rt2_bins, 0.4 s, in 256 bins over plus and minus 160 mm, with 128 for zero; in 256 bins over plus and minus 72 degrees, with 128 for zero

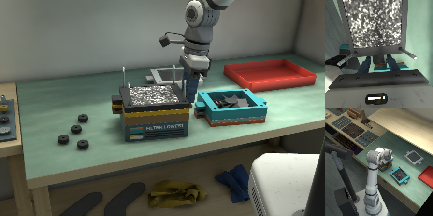R 366 355 897, -3 10 -99, 98 22 -1, 48. Camera -539 426 1302, 90 0 -45, 1 -100 3

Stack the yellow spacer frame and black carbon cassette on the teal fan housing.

0 128 127 123 128 128 128 238
